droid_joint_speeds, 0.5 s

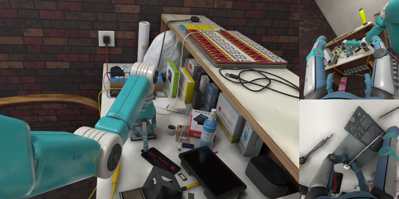R joints 41 27 31 61 2 -108 61, 503 -541 18, -1 -1 -100, 2 -100 1, 15, tips 0 -13 123, 96 0 109, 0 15 124, -93 0 111. L joints 36 45 -15 136 -82 47 -86, 339 61 366, 8 -99 -7, -95 -10 31, 126, tips 0 73 123, 73 0 123, 0 -73 123, -73 0 123. Torso joints 403. Camera -131 -443 528, 85 -16 -51, -14 -99 7

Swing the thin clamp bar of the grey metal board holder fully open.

[0.00, -0.02, 0.00, 0.03, -0.02, -0.01, 0.04, 0.92, 0.000, 0.000, 0.000, 0.000, 0.000, 0.000, 0.000, -0.003, 0.000, 0.000, 0.000, 0.000, 0.00, 0.00, 0.00, 0.00, 0.00, 0.00, 0.00, 0.00, 0.000, 0.000, 0.000, 0.000, 0.000, 0.000, 0.000, 0.000, 0.000, 0.000, 0.000, 0.000, 0.000]
